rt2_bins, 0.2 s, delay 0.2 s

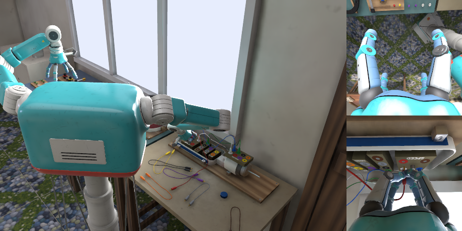R 443 -414 97, 48 -43 -76, 87 15 47, 2, tips 0 -2 120, 6 0 123, 0 13 120, -13 0 120. L 406 259 474, 1 0 -100, 0 -100 0, 126, tips 0 73 123, 73 0 123, 0 -73 123, -73 0 123. Base. Camera -930 -368 1046, 86 4 -50, 5 -100 2

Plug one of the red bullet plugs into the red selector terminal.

0 128 128 128 128 128 128 255 128 128 128 128 128 128 128 128 128 128 128 128 128 128 128 128 128 128 0 128 128 128 128 128 128 128 128 128 128 128 128 128 128 128
